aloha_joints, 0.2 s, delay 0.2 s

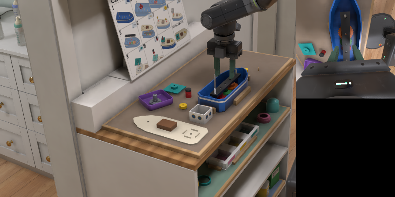R joints 17 25 92 0 63 78, 458 -188 106, 0 -1 -100, -100 8 0, 42. Torso joints 366. Base. Camera -49 1303 857, 43 -77 -47, -89 -44 -8
[0.290, 0.432, 1.612, -0.007, 1.093, 1.369, 0.39, 0.366, 0.000, 0.000, 0.000]

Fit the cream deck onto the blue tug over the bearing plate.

[0.117, 0.372, 1.538, -0.001, 1.226, 1.141, 0.49, 0.366, 0.000, 0.000, 0.000]
